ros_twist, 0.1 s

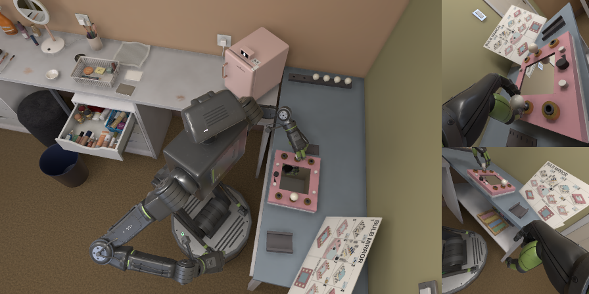R 235 -244 119, -18 20 -96, 65 76 4, 26, tips 15 18 124, 15 75 126, 6 43 74, -10 40 66, -21 39 59. L 256 384 88, 37 4 -93, -82 49 -30, 29, tips 15 -24 124, 24 -67 125, 6 -69 125, -10 -43 56, -22 -42 51. Base. Camera 406 -414 1441, -31 38 -87, 78 62 0

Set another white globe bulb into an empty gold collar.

right_twist: {linear: {x: 0.000, y: 0.000, z: 0.000}, angular: {x: 0.00, y: 0.00, z: 0.00}}
right_gripper: {position: 0.026}
right_thumb: {thumb_x: 0.000, thumb_y: 0.000, thumb_z: 0.000}
right_index: {index_x: 0.000, index_y: 0.000, index_z: 0.000}
right_middle: {middle_x: 0.000, middle_y: 0.000, middle_z: 0.000}
right_ring: {ring_x: 0.000, ring_y: 0.000, ring_z: 0.000}
right_little: {little_x: 0.000, little_y: 0.000, little_z: 0.000}
left_twist: {linear: {x: 0.000, y: 0.003, z: -0.004}, angular: {x: 0.00, y: -0.01, z: -0.51}}
left_gripper: {position: 0.014}
left_thumb: {thumb_x: 0.000, thumb_y: 0.000, thumb_z: 0.000}
left_index: {index_x: 0.000, index_y: 0.000, index_z: 0.000}
left_middle: {middle_x: 0.000, middle_y: 0.000, middle_z: 0.000}
left_ring: {ring_x: 0.000, ring_y: 0.000, ring_z: 0.000}
left_little: {little_x: 0.000, little_y: 0.000, little_z: 0.000}
cmd_vel: {linear: {x: 0.000, y: 0.000}, angular: {z: 0.00}}
